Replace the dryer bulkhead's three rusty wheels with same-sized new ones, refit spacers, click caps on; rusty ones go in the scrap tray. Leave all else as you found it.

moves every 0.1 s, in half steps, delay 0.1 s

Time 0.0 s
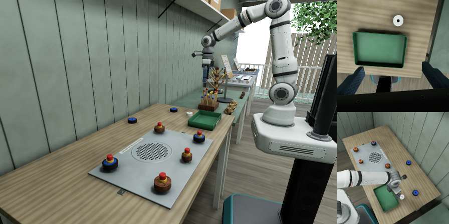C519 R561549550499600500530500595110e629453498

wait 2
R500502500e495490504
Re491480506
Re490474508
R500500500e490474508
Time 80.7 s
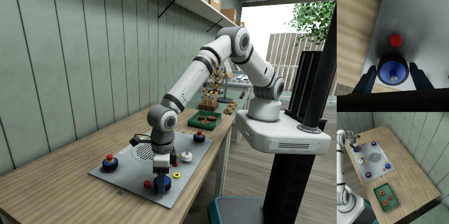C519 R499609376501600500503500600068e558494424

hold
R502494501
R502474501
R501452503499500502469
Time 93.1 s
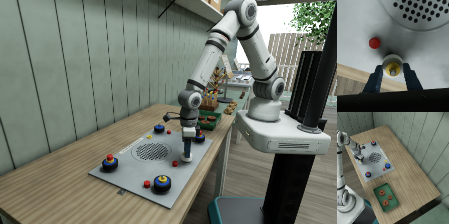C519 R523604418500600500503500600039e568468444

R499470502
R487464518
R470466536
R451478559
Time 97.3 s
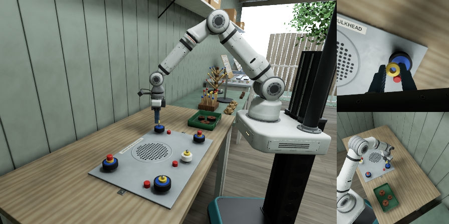C519 R489596485500600500503500600026e555472482

hold
R502500501
hold
hold
R500506500
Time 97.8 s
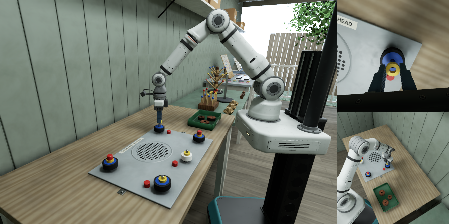C519 R491597487500600500503500600026e556471483

R500512500
R498516499
R498516499
R500518500
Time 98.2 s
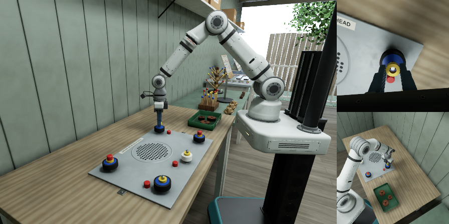C519 R491600487500600500503500600026e555473483

R502518501
R500516500
R500512500
hold
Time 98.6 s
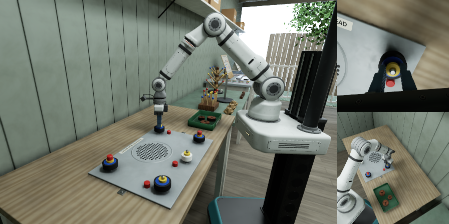C519 R491604487500600500503500600026e553475483

hold
hold
R501500498500500500510
R501500498500500500509
hold
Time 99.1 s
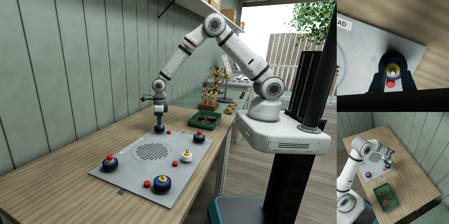C519 R491604487500600500503500600028e552475483

hold
R500498500500500500504
hold
hold
hold
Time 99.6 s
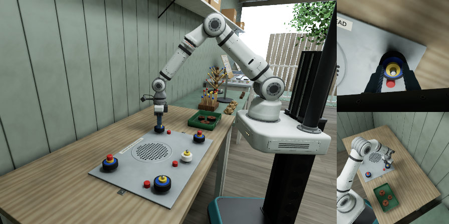C519 R491604487500600500503500600037e552475483

R504488500500500500495
R513468499
R525466494
R534484491
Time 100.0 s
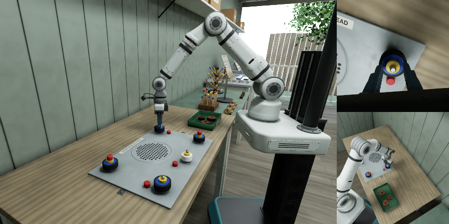C519 R492601487500600500503500600034e555473483

R539508491
R539522491
R536528492
R528530494
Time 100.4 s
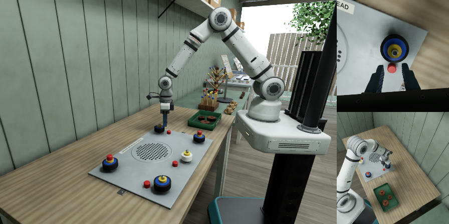C519 R500601485500600500503500600034e558469482

R517524496
R508510498
hold
hold
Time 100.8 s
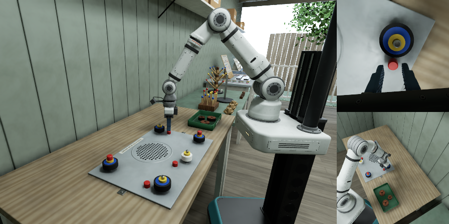C519 R504606484500600500503500600034e557470482

hold
R500518500
R500532500
R500532500
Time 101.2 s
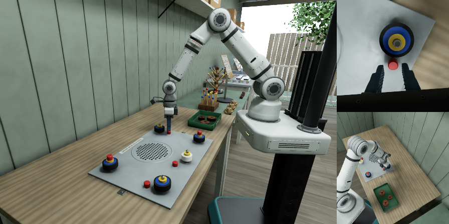C519 R504607484500600500503500600034e556471482

R499520502
R500508500
hold
R500500500500500500475
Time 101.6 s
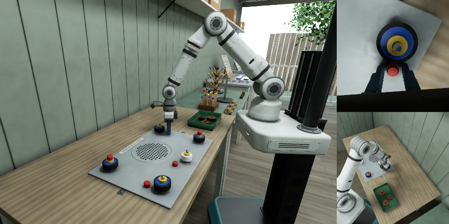C519 R504612484500600500503500600034e553474482

hold
hold
hold
hold
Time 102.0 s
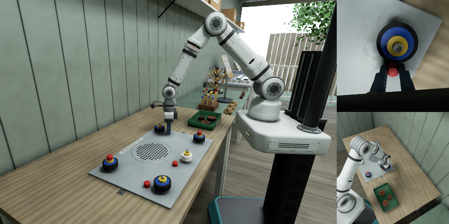C519 R504612484500600500503500600021e553474482

hold
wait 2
R500474500
R498448499
R489430503
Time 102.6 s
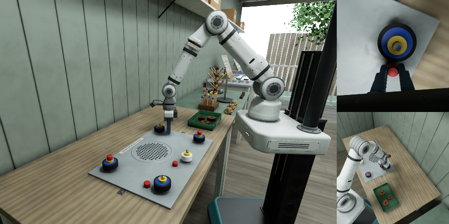C519 R504609484500600500503500600021e554473482

R475430506
R458446511
R449468513
R453494511
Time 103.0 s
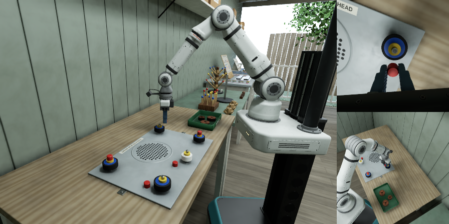C519 R497596486500600500503500600021e560467482

R464512508
R482514505
hold
hold
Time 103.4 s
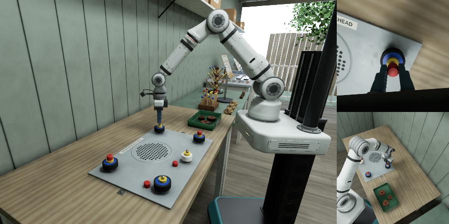C519 R491597487500600500503500600021e556471483

hold
R500506500
R500512500
R500518500
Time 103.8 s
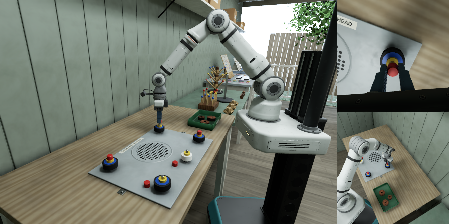C519 R491598487500600500503500600021e556471483

R498520499
R500520500
R501518498
R500520500
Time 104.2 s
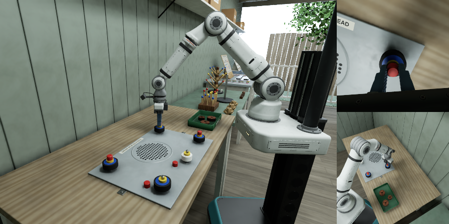C519 R491601487500600500503500600021e554474483

R500526500
hold
hold
hold
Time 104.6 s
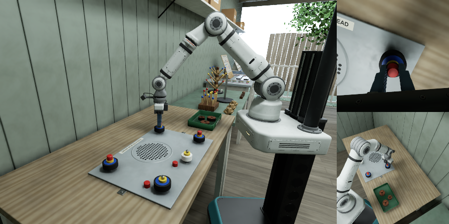C519 R491602487500600500503500600021e553474483

R500508500
R500498500
R500496500
hold
hold
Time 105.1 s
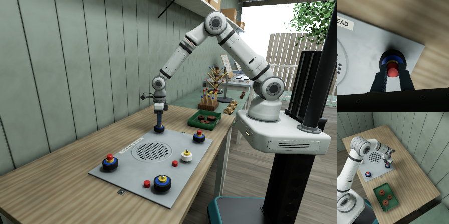C519 R491602487500600500503500600021e554474483

R500498500500498500510
R500498500500500500513
hold
hold
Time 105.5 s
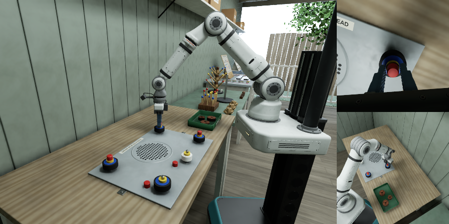C519 R491602487500600501503499600031e554474483

hold
hold
R501486498
R502472497
R507466478
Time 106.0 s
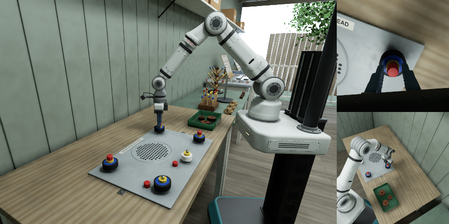C519 R491601487500600500503500600034e554473483

R512470455
R520482427
R523492408
R525502400
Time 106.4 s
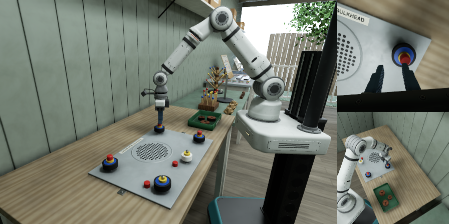C519 R493595478500600500503500600034e558469478

R526508398
R525514400
R525516400
R523520399
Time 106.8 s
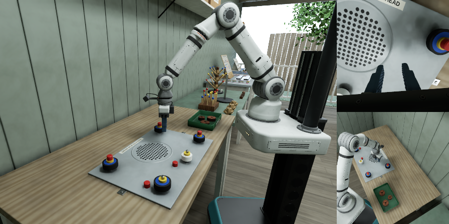C519 R499596456500600501503499600034e561468467

R525520397
R526522398
R525522400
R525520400
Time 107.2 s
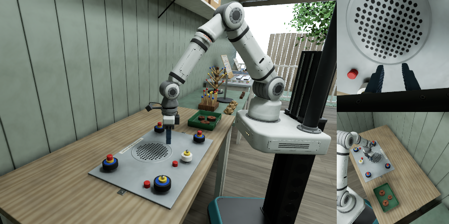C519 R505601434500600501503499600034e561470454

R524518402
R520516420
R515514443
R506508471
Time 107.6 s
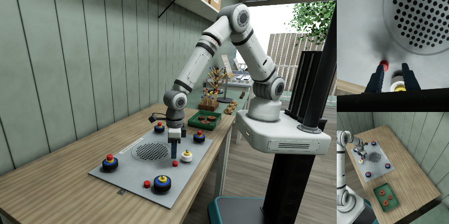C519 R510605414500600501503499600034e562474443

hold
hold
hold
hold
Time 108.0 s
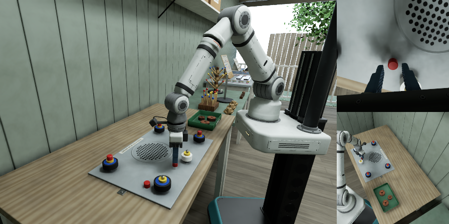C519 R511606410500600500503500600034e562476440

R500516500
R500532500
R500532500
R500520500
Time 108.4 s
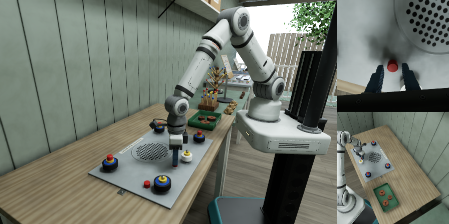C519 R511610410500600500503500600034e561478440

R500510500
hold
hold
R502498501499498502475
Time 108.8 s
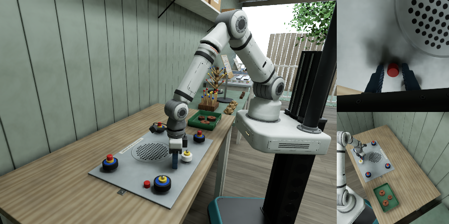C519 R510613410500600500503500600034e559479439

hold
R500498500500500500500
hold
hold
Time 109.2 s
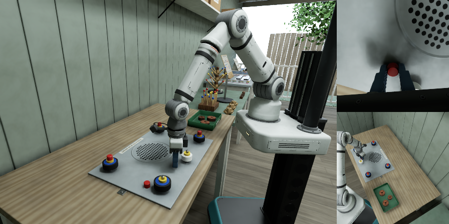C519 R511612410500600500502500600021e560479439

hold
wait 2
R500476500
R503448502
R515430507
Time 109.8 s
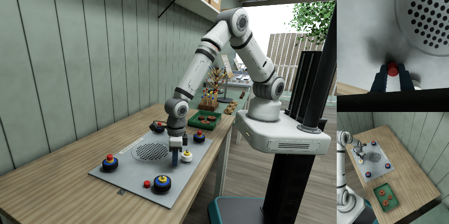C519 R510609410500600500502500600021e560478439

R526430514
R541446526
R551466532
R544492528
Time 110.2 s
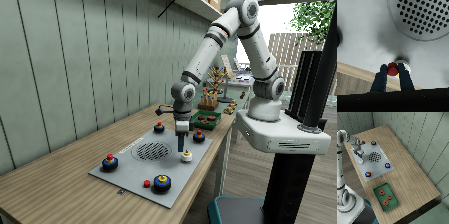C519 R517596414500600500502500600021e569467445

R532512520
R517514511
hold
R500500500
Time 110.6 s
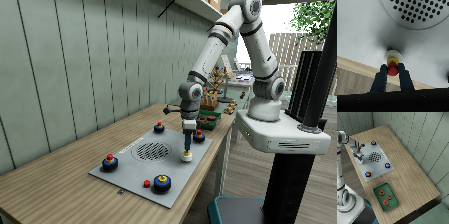C519 R523597418500600500502500600021e573464447

hold
hold
hold
R500506500
R500514500
